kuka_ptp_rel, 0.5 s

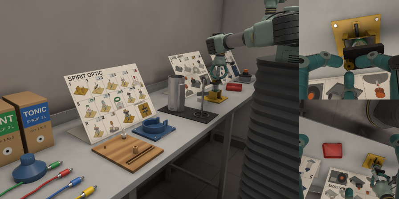R joints -18 128 21 111 -83 91 93, 394 -383 371, 0 0 -100, 0 100 0, 142, tips 0 -82 147, 71 41 147, -71 41 147. L joints 77 -9 -82 58 -143 112 153, 534 -113 129, 0 0 -100, -55 83 0, 24, tips 0 20 132, 18 -10 132, -18 -10 133. Torso joints 479. Base. Camera -298 1084 458, 75 -58 -32, -61 -79 -1

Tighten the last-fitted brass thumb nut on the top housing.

L: PTP_REL {A1 -0.02, A2 0.04, A3 -0.01, A4 0.08, A5 0.00, A6 -0.01, A7 0.04}
L: GRIP(13.2)
L: SET_thumb({thumb_x 0.0, thumb_y -5.6, thumb_z 0.0})
L: SET_index({index_x -4.8, index_y 2.8, index_z 0.2})
L: SET_middle({middle_x 6.1, middle_y 2.4, middle_z 0.2})
